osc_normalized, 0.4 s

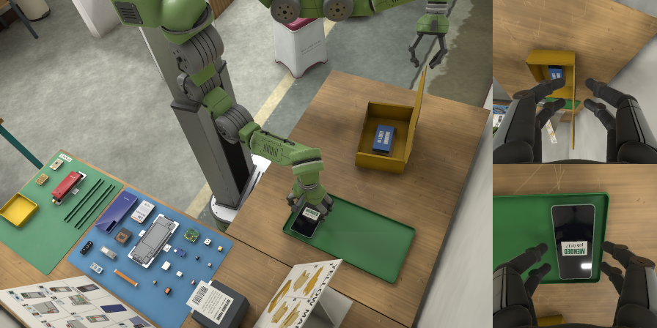R 429 -352 54, 0 0 -100, -99 17 0, 80, tips 18 -48 146, 18 48 147, -18 48 147, -18 -48 147. L 658 182 218, 3 -50 -87, 100 6 0, 29, tips 19 23 147, 18 -23 147, -18 -22 147, -18 23 147. Base. Camera 636 -896 1128, -35 48 -80, 91 37 -17

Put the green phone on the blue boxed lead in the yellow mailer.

[0.004, 0.004, -0.027, 0.000, 0.000, 0.000, -0.27, 0.000, 0.000, 0.000, 0.000, 0.000, 0.000, 0.000, 0.000, 0.000, 0.000, 0.000, 0.000, 0.000, 0.000, 0.000, 0.000, 0.000, 0.000, 0.53, 0.000, 0.000, 0.000, 0.000, 0.000, 0.000, 0.000, 0.000, 0.000, 0.000, 0.000, 0.000, 0.000, 0.000, 0.000]
